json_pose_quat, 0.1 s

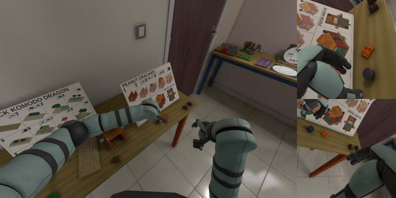R 360 -189 971, -3 0 -100, 100 0 -3, 81, tips 13 -10 103, 18 89 104, 3 90 105. L 529 -23 861, 0 1 -100, -96 27 0, 40, tips 12 -13 104, 18 -66 105, 3 -66 105. Base. Head 2 40. Camera 121 2 1417, 71 3 -70, 4 -100 0
{"right": {"position": [0.360, -0.189, 0.971], "rotation": [0.009, -0.707, -0.707, 0.011], "gripper": 0.081, "thumb": [0.013, -0.010, 0.103], "index": [0.018, 0.089, 0.104], "middle": [0.003, 0.090, 0.105]}, "left": {"position": [0.529, -0.023, 0.861], "rotation": [0.003, -0.605, 0.796, 0.004], "gripper": 0.040, "thumb": [0.012, -0.013, 0.104], "index": [0.018, -0.066, 0.105], "middle": [0.003, -0.066, 0.105]}, "base": [0.000, 0.000, 0.000], "head": [0.037, 0.698]}

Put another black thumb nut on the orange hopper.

{"left": {"position": [0.529, -0.026, 0.855], "rotation": [0.002, -0.612, 0.791, 0.005], "gripper": 0.041, "thumb": [0.012, -0.012, 0.104]}}
